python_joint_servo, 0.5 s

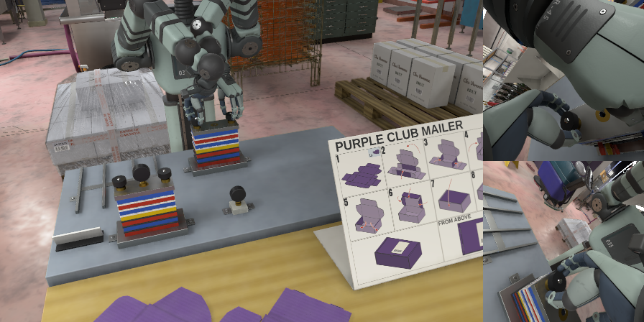R joints 136 -13 18 80 -26 -92 -149, 421 -53 169, 0 0 -100, -95 -31 0, 37, tips 13 14 104, 20 64 105, 6 64 105, -9 34 56. L joints 156 -7 51 124 51 -13 51, 421 51 169, 0 -1 -100, -91 -42 0, 37, tips 13 -14 105, 20 -64 105, 5 -64 105, -8 -34 55. Torso joints 667. Base. Camera 1526 -210 648, -84 22 -49, 28 96 -4
right.servo_j([2.381, -0.224, 0.307, 1.404, -0.454, -1.597, -2.606])
right.gripper.move(0.037)
right.move_thumb(0.013, 0.014, 0.104)
right.move_index(0.020, 0.064, 0.105)
right.move_middle(0.006, 0.064, 0.105)
right.move_ring(-0.009, 0.034, 0.056)
left.servo_j([2.716, -0.116, 0.888, 2.169, 0.897, -0.221, 0.884])
left.gripper.move(0.037)
left.move_thumb(0.013, -0.014, 0.105)
left.move_index(0.020, -0.064, 0.105)
left.move_middle(0.005, -0.064, 0.105)
left.move_ring(-0.008, -0.034, 0.055)
torso.move(0.667)
base.move(0.000, 0.000, 0.000)

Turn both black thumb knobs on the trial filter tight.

right.servo_j([2.375, -0.210, 0.318, 1.405, -0.441, -1.596, -2.587])
right.gripper.move(0.013)
right.move_thumb(0.013, 0.023, 0.105)
right.move_index(0.020, 0.056, 0.105)
right.move_middle(0.005, 0.059, 0.105)
left.servo_j([2.716, -0.111, 0.887, 2.177, 0.891, -0.209, 0.874])
left.gripper.move(0.013)
left.move_thumb(0.013, -0.023, 0.105)
left.move_index(0.020, -0.057, 0.105)
left.move_middle(0.005, -0.060, 0.106)
